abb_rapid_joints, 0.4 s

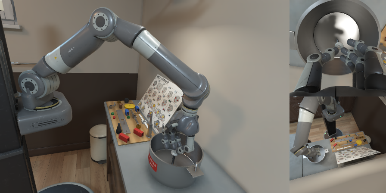R joints 40 44 -14 79 -7 73 -163, 484 -467 101, -1 7 -100, 8 99 7, 6, tips 0 -9 174, 30 36 178, 0 20 179, -30 18 178. Torso joints 777. Camera 24 -788 525, 58 73 -36, 80 -59 9
MoveAbsJ [39.6,44.4,-14.3,79.0,-6.5,72.9,-163.1], vmax, fine, tool0;
g_MoveTo 5.9;
Set_thumb [0.0,-8.8,174.1];
Set_index [30.3,36.1,177.8];
Set_middle [0.0,20.4,179.3];
Set_ring [-30.3,18.3,177.9];
Set_torso [777.3];

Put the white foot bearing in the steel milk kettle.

MoveAbsJ [39.9,45.5,-13.9,79.5,-5.7,70.9,-162.7], vmax, fine, tool0;
g_MoveTo 0.0;
Set_thumb [0.0,1.9,169.4];
Set_index [30.3,36.3,177.8];
Set_middle [0.0,5.1,173.6];
Set_ring [-30.3,18.2,178.0];
